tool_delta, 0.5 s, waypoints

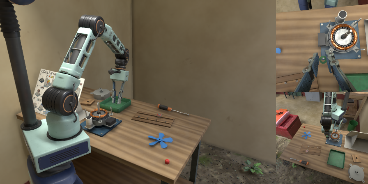R -131 579 1236, -13 94 -30, -94 -2 34, 22. Base. Camera 742, 0 39 92, 100 0 0

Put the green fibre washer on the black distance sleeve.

R560592487498528500498 B500500500
